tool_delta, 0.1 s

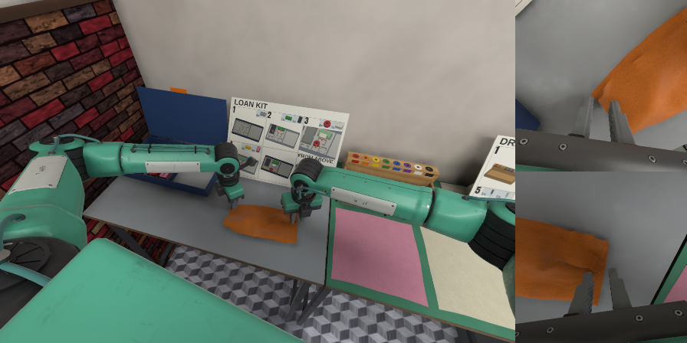R 129 617 372, 1 100 0, 98 -1 17, 22. L -88 622 438, 0 100 0, 49 0 -87, 22. Base. Head 24 46. Camera 659, 0 73 69, 100 0 0

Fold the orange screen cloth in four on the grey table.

R480518460 L495499488500500483500 B500500500
